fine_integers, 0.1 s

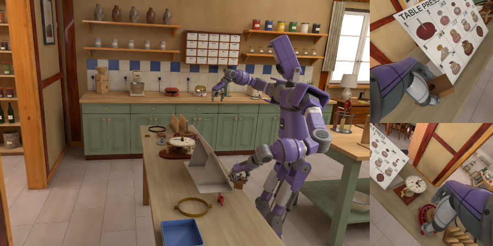R 372 -401 372, 1 0 -100, 97 26 1, 41, tips 15 9 124, 15 85 125, 7 44 74, -10 40 66. L 450 372 101, -9 -18 -98, -90 44 0, 39, tips 15 -19 125, 24 -73 126, 6 -73 125, -10 -41 59. Base. Camera 980 1631 779, -17 -95 -27, -99 17 5
37153,-40142,37179,19092,24893,56,4050,1464,886,12429,1501,8476,12510,657,4397,7432,-1005,4029,6595,45040,37222,10113,15641,-25162,1623,3924,1511,-1851,12475,2360,-7253,12565,630,-7297,12524,-1002,-4057,5935,0,0,0

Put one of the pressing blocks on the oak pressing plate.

37150,-40142,37179,19077,24914,60,4034,1476,868,12428,1499,8499,12510,658,4397,7442,-1006,4037,6614,44375,33976,14516,15712,-25031,1700,2478,1639,-3297,12167,2279,-6447,12426,611,-6574,12332,-1001,-4137,5791,28,-24,2
